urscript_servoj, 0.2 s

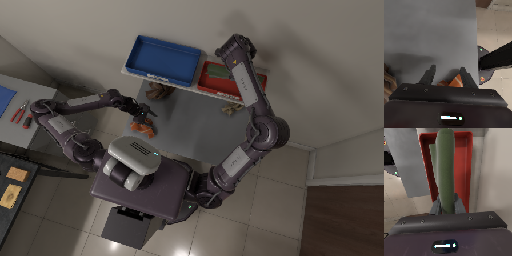R joints 141 22 -135 78 -74 44 46, 582 -212 1225, 14 0 -99, 99 0 14, 27. L joints 72 70 -104 115 -42 9 39, 371 164 872, -2 -57 -82, -100 2 1, 60. Torso joints 779. Base. Camera 66 -163 2041, 27 8 -96, 27 -96 0
servoj([2.4614, 0.3853, -2.3648, 1.3556, -1.2887, 0.7632, 0.7963]) # right
rq_move(193) # right
servoj([1.2565, 1.2184, -1.8116, 1.9990, -0.7367, 0.1601, 0.6721]) # left
rq_move(116) # left
set_torso([0.779])
set_base([0.000, 0.000, 0.0000])

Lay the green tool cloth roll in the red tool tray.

servoj([2.4096, 0.3103, -2.4112, 1.2106, -1.2735, 0.8134, 0.7360]) # right
rq_move(200) # right
